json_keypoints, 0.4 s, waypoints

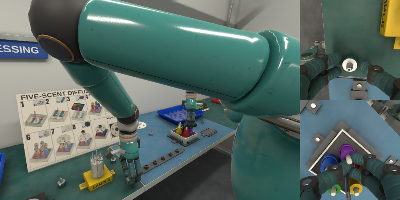R 428 -121 89, -10 2 -99, -68 72 9, 0, tips 0 -7 145, 12 9 147, -12 5 145. L 364 296 27, -6 0 -100, 100 -5 -6, 25, tips 0 22 145, 12 -20 147, -12 -20 147. Base. Camera 2 522 436, 74 -61 -28, -63 -78 5
{"right": {"points": [439.5, -123.8, 208.6, 434.4, -128.1, 88.3, 420.7, -113.6, 90.1], "thumb": [0.0, -6.9, 145.1], "index": [11.5, 9.0, 147.1], "middle": [-11.5, 4.6, 145.5]}, "left": {"points": [371.5, 296.7, 146.8, 386.3, 295.1, 25.6, 341.3, 297.2, 28.5], "thumb": [0.0, 21.9, 145.1], "index": [11.5, -20.3, 146.7], "middle": [-11.5, -20.3, 146.5]}, "base": [0.0, 0.0, 0.000]}

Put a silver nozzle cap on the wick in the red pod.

{"right": {"points": [439.6, -123.7, 208.7, 434.5, -128.0, 88.5, 420.8, -113.5, 90.2], "thumb": [0.0, -3.4, 143.6], "index": [11.5, 4.0, 144.9], "middle": [-11.5, 4.3, 144.9]}, "left": {"points": [371.3, 296.8, 139.8, 382.8, 295.3, 18.8, 344.8, 297.0, 21.2], "thumb": [0.0, 17.4, 144.7], "index": [11.5, -16.3, 146.3], "middle": [-11.5, -16.2, 146.1]}, "base": [-0.1, 0.0, 0.000]}
